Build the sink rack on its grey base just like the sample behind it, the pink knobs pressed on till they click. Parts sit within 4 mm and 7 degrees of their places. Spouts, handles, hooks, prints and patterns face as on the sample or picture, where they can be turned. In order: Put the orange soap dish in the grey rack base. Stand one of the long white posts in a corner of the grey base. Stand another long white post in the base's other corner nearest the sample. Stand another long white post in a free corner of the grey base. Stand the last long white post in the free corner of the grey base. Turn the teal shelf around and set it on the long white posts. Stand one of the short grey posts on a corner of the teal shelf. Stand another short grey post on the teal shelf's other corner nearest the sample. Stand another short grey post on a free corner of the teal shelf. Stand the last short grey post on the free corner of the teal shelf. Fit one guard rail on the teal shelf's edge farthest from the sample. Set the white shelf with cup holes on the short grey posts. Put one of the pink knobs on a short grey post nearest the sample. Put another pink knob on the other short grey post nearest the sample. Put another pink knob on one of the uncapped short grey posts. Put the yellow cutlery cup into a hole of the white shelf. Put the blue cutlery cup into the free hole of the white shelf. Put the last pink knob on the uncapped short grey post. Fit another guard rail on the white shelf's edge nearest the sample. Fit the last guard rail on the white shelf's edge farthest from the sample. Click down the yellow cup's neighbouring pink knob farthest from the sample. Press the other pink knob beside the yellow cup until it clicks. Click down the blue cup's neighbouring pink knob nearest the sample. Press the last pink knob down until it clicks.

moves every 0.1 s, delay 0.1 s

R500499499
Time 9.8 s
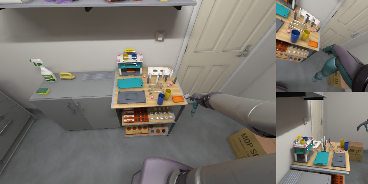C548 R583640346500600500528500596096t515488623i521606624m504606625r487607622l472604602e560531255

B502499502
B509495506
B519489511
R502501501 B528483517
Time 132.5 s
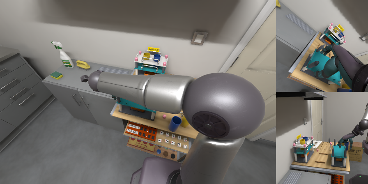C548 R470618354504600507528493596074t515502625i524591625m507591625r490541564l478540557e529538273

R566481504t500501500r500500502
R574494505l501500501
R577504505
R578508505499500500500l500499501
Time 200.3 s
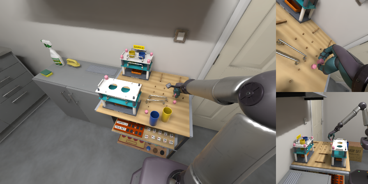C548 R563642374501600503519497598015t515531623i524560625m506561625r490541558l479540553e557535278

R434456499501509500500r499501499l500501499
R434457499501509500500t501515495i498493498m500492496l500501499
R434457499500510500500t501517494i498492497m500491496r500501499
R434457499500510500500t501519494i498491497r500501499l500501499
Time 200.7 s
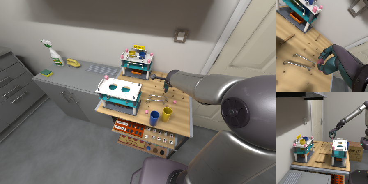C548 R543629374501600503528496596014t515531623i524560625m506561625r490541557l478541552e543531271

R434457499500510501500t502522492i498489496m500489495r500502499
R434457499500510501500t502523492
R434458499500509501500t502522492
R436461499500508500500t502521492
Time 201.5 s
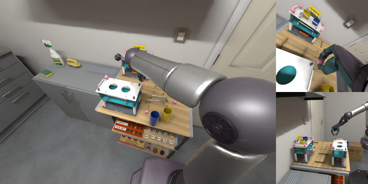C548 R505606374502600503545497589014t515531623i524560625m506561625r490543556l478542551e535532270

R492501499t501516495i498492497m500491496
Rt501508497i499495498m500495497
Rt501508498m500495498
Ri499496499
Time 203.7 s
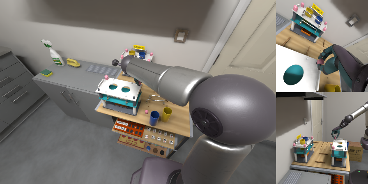C548 R502614374501600504546496589014t515531623i524559625m506561625r490543556l478542551e532533273

hold
R501504499
hold
hold
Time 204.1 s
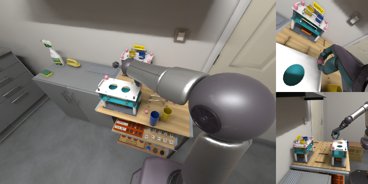C548 R502617374501600505546496589014t515531623i524559625m506561625r490543556l478542551e532533274

hold
hold
R501498498t500507499i499497499m500497499
Rt501500500i500499500m500499500
Rt500498500i500502500m500502500
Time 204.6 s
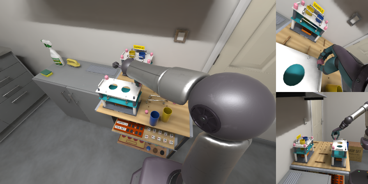C548 R502617374501600504546496589015t515530624i524560625m506561625r490543556l478542551e532533275

R501498499t500496500i500504500m500504500
R500498499t500490500i501514500m500512500r500499502l500499501
R500496499t500478501i500526500m500525500r500496504l501497503
R501489499t500478500i499526500m500525500r500499505l500499504
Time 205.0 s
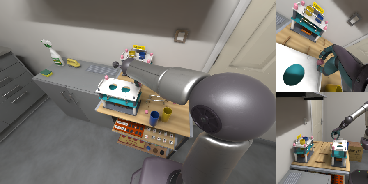C548 R502617374501600504546496589033t515522624i525570625m506570625r490542557l478541551e532533274

R504483498t500485500i499516500m500515500r500499503l500499503
R518484498r500501504l500501504
R534491497500501500500i500501500m500501500l501499504
R551506497500503500500r500501503
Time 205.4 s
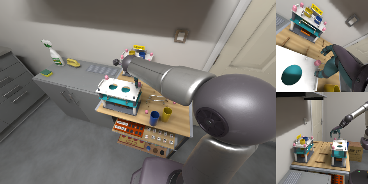C548 R504613374501600504546496589073t515503624i524591626m506590625r490541562l478540557e533532273

R560521497500504500500r500500502l501499502
R564532497500505500500
R565538497499505500500r500499501
R566539496499505500500r500499501
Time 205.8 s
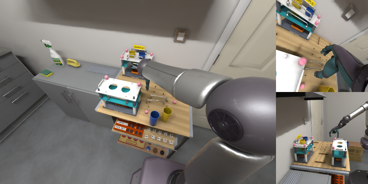C548 R522619374501600504549496587073t515503624i524591626m506591625r490541565l479539559e537531270

R565540496500505500500
R566541496500505500500
R565541496500505499500
R564542496500506500500
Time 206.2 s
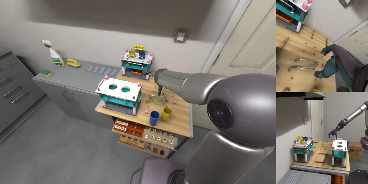C548 R542632373501600503554496584073t515503624i524591626m506591625r490540566l479539559e539532272

R563543496500505499500
R558544496500505500500
R550545496
R535538497500503500500
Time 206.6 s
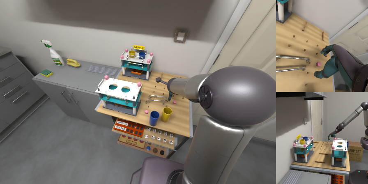C548 R561645372502600503558497581073t515503624i524591626m506591625r490540566l479539559e539534280

R521529497
R509518498
R504511498
R502506499
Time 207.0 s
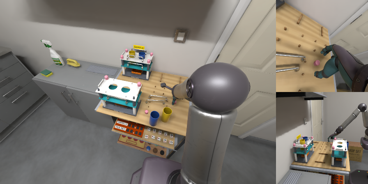C548 R568655372502600503560497580073t515503624i524591626m506591625r490540566l479539559e537538288

hold
hold
hold
hold
R500506499t500512500i500489500m500488500
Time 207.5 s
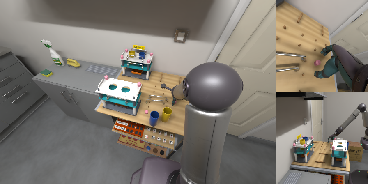C548 R568656372502600503560497580073t515503624i524591626m506591625r490540566l479539559e536539290

R500513500
R500518500t500511500i500489500m500488500
R500518500t500510500i500488500m500488500
R500512500t500509500i500488500m500488500
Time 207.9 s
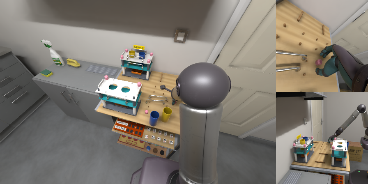C548 R568660372502600503560497580047t515515625i524578626m506577625r490540566l479539559e533541293

Rt500509500i500487500m500488500
Rt500510500i500494500m500494500
Rt500510500i500493500m500494500
Rt500504499i500495499m500496499
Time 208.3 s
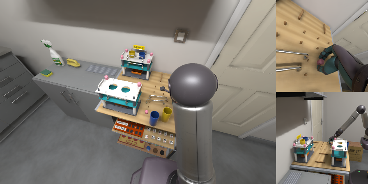C548 R568662372502600503560497580022t515527625i524565626m506564626r490540566l479539559e530543296

R501498499t502516494i498488496m500489495r500500498l500501498
R501492498t503528488i497484494m499484493r500500497l501500497
R501483498t502525491i498488496m499487495r500500497l501500497
R501469498t502521493i499489497m499489496r500500497l501500498
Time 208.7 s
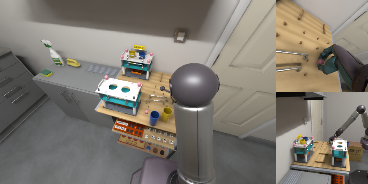C548 R568661372502600503560496580014t516531623i523560625m506560625r490540563l479539557e530543295

R501454499t501519493i499490497r500500497l500500498
R501439499500501500500t501516494i498492497m500491496r500500497l500500498
R500429499t500513496i498494498m501493497r500500497l500500498
R499424498499502500500t500510497i499495498m501494497r500501497l500501498
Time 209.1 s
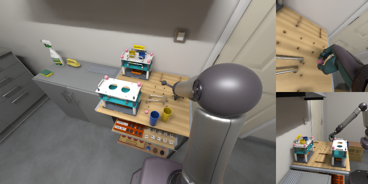C548 R568647372502600503560496580014t516531624i524559625m505560625r490540560l479539554e539537286

R495423498i499495498m500495498l500501498
R482428497499502500500
R467436496500502500500t500514496i499494498m500493497r499501498l500501499
R449451495500502500500t500513496l500501499
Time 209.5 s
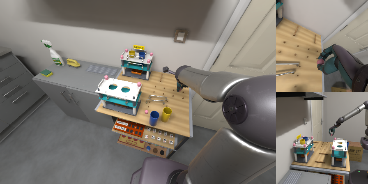C548 R565624372502600503562496578015t515530624i524560625m506561625r490541557l479540552e544531271

R437465494500503500500t501515495m500492496r500501499
R429477494t500512496i499495498m499494497r500502499l500501499
R426484494500503500500
R424487494t501515496i498493498m500492497
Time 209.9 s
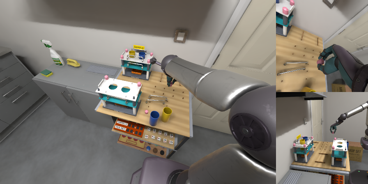C548 R546613371503600503564496577015t515531623i524560625m506561625r490543556l478542551e542530265

R423489493500503500500t501520494i498491497m500490496
R423489493500503501500t502523491i498489496m500488494
R423490493500503501500t502522492m499488495
R424490493t501520493
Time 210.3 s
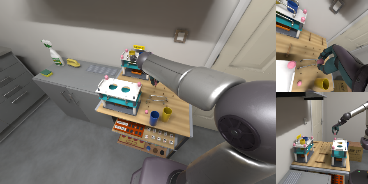C548 R522610369503600503567496575014t515532623i524560625m507561625r490543556l478542551e539530267

R424490493500503500500i498490496m499489495
R423490493t501518494i498491497
R423490493500503500500t501514496i498493498m500492497
R423490493
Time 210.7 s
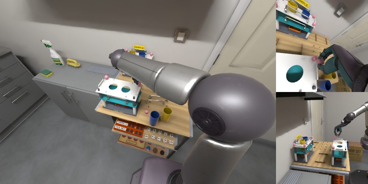C548 R498607368503600502569496573014t515531624i524559625m506560625r490543555l478542551e532533274

R424490493500503501500t501515495m500492496
R423490493t501514495
R423490493500503500500e455528527
R423490493t501515495m500492497e451534526
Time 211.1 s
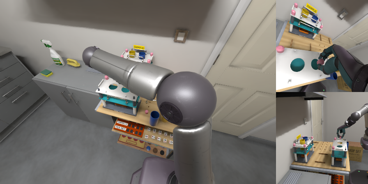C548 R474603366502600502571497571014t515531624i523559625m506560625r490543556l478542551e521538282

R424492493500502500500t501518494i499492497m500491496
R428498493500502501500
R434504494
R452511495
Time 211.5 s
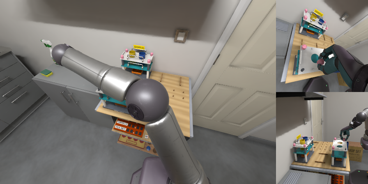C548 R450601365503600502572497569014t515531623i524559625m506560625r490543556l478542551e505549290

R470514496
R487513497
R495509498t500511497i499495499m500494498
R499505499
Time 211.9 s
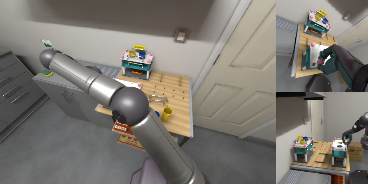C549 R441606358502600502572497569014t515531623i524559625m506560625r490543555l478542551e496559286

Ri499495498
hold
hold
Rt500510497
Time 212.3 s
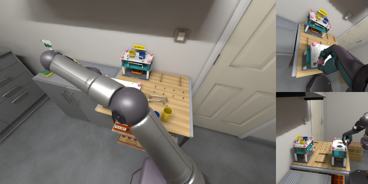C549 R440607358502600502572497569015t515530624i524559625m506561625r490543556l478542551e495559287

Rt500511497
R501501499t501512497m500493497
R501508500
R501516501499501499500
R502519502
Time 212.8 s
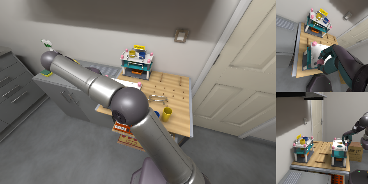C549 R440608358502600502572497569015t515530624i524559625m506561625r490543555l478542551e495559287

R501517501
R501513500500500500500
R501512498
R501511498
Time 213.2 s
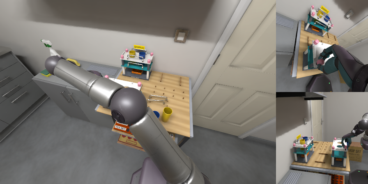C549 R440614359503600501573497569015t515530624i524559625m506561625r490543556l478542551e495561288

R501511499
hold
R501504499
hold
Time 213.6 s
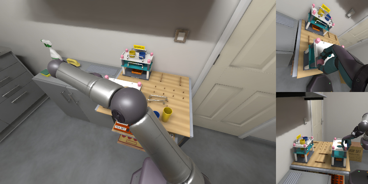C549 R440617359503600501572497569015t515530624i524559625m506561625r490543556l478542551e495561288

hold
hold
Rt501509498i499496499m500495498
R501498498t500503499i500499499m500498499
Rt500499500i500501500m500501500
